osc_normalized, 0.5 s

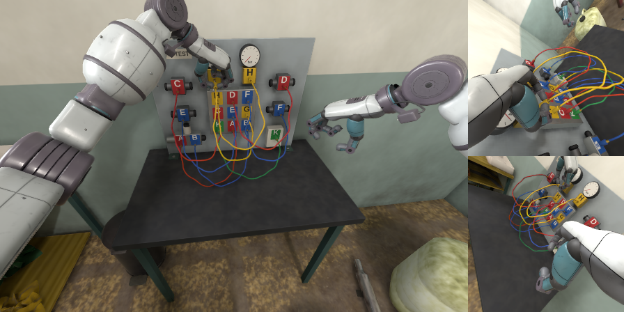R 708 -303 239, 12 2 -99, 71 70 10, 30, tips 24 23 135, 24 94 137, 9 54 93. L 933 31 337, 39 4 -92, -10 99 0, 0, tips 24 -43 133, 27 -71 136, 9 -56 79. Base. Head -3 38. Camera 255 -4 557, 79 -3 -62, -4 -100 0

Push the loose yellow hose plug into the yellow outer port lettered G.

[0.000, 0.000, 0.000, 0.000, 0.000, 0.000, 0.49, 0.000, 0.000, 0.000, 0.000, 0.000, 0.000, 0.000, 0.000, 0.000, 0.049, 0.005, 0.035, 0.001, 0.123, -0.002, 1.00, 0.000, 0.000, 0.000, 0.000, 0.000, 0.000, 0.000, 0.000, 0.000, 0.000, 0.000, 0.000, 0.000, 0.000]
